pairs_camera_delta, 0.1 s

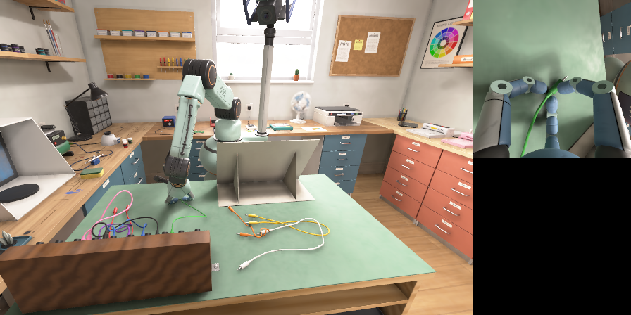R -247 176 923, -19 57 80, 68 -51 52, 20, tips 0 -18 132, 15 9 132, -16 9 133. Base. Camera 1339, 1 -93 -38

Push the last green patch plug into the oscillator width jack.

position x=+0 y=+2 z=+1 rotation rx=-0.1 ry=+0.0 rz=-0.1 grip=+1 thumb thumb_x=+0 thumb_y=-1 thumb_z=+0 index index_x=+0 index_y=+0 index_z=+0 middle middle_x=+0 middle_y=+0 middle_z=-1 | base forward=+0 left=+0 turn_left=+0.0
